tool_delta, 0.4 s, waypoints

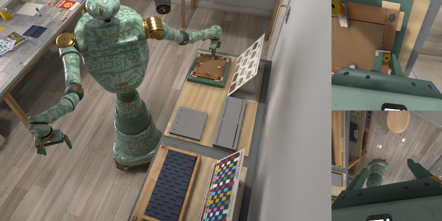R -575 1108 660, 1 100 1, -97 1 -24, 110. L 283 1420 1646, 0 100 0, 41 0 91, 23. Base. Camera 1510, -5 79 62, 100 6 0

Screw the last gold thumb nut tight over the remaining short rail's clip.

R500500500 L501499503500500500492 B500500500
